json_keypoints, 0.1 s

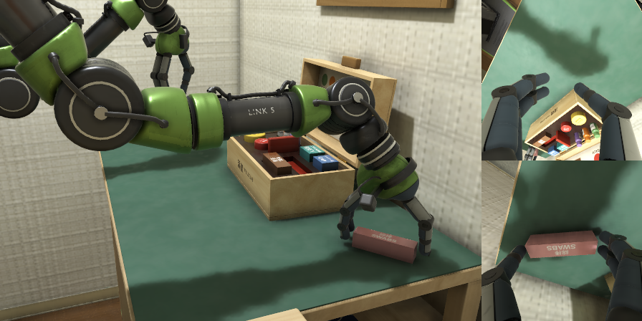R 707 -268 29, 16 11 -98, -62 79 -2, 109, tips 0 -64 146, 12 62 147, -12 62 147. L 476 260 192, 0 0 -100, 82 58 0, 36, tips 0 27 145, 12 -26 146, -12 -26 146. Base. Camera 268 -795 397, 32 89 -34, 94 -34 0
{"right": {"points": [688.1, -280.6, 146.3, 747.2, -318.6, 29.6, 667.4, -217.4, 27.5], "thumb": [0.0, -63.6, 145.6], "index": [11.5, 62.4, 146.9], "middle": [-11.5, 62.4, 146.7]}, "left": {"points": [476.4, 259.4, 311.5, 499.5, 275.9, 191.6, 453.3, 243.4, 191.5], "thumb": [0.0, 27.4, 145.2], "index": [11.5, -26.2, 146.5], "middle": [-11.5, -26.0, 146.3]}, "base": [0.0, 0.0, 0.000]}

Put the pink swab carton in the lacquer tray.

{"right": {"points": [688.1, -280.6, 146.2, 743.5, -314.0, 29.4, 670.9, -222.0, 27.5], "thumb": [0.0, -56.9, 145.6], "index": [11.5, 57.1, 146.9], "middle": [-11.5, 55.8, 146.6]}, "left": {"points": [476.5, 259.8, 311.5, 499.6, 276.1, 191.5, 453.3, 243.5, 191.5], "thumb": [0.0, 27.6, 145.2], "index": [11.5, -26.3, 146.4], "middle": [-11.5, -26.1, 146.3]}, "base": [0.0, -0.2, 0.000]}
